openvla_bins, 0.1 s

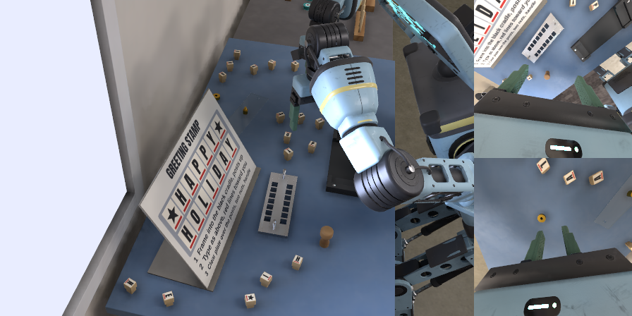R 245 -271 1584, -2 72 70, -98 12 -15, 35. L 178 -87 1166, -2 72 69, 95 -21 24, 92. Base. Camera 1033, 2 -72 -69

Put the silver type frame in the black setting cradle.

122 131 125 127 157 155 81 118 140 139 128 143 142 213 128 128 128
